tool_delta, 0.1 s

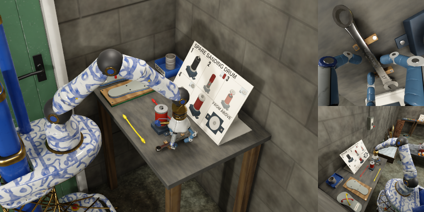R 84 1237 1238, 1 100 -1, 46 0 89, 45, tips 0 -30 133, 26 15 132, -26 15 133. Base. Camera 1248, 0 64 77, 100 0 0

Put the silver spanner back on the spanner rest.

R500500482500500500493t500501499i495498499m505497498 B500500500
